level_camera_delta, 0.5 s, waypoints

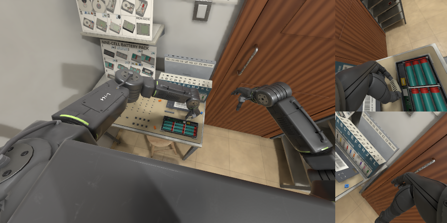R 354 481 341, 0 100 0, 7 0 100, 81, tips 13 -10 103, 18 89 104, 3 89 105, -11 90 102, -24 88 86. L 135 630 316, -40 91 -12, -88 -42 -24, 18, tips 13 -18 105, 12 -60 105, 6 -38 53, -9 -35 47, -18 -35 43. Base. Head 12 60. Camera 695, 0 87 50, 100 0 0

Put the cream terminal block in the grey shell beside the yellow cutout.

R499500500500500500500 L530504474502556437485t500492498i501508498m500500500r499500499l500500500 B500500500
